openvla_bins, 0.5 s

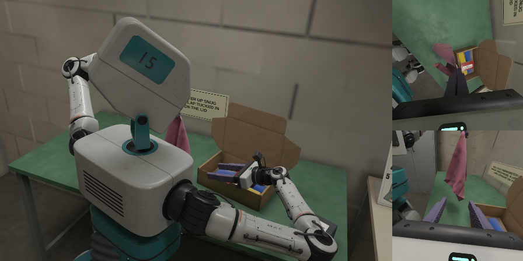R 77 156 1245, -80 -1 60, 56 -36 74, 68. L -78 -66 1242, 35 75 57, 58 -64 49, 2. Camera 901, 5 -88 -47

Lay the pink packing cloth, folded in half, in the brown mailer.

124 122 132 127 141 136 136 135 123 135 126 122 123 6
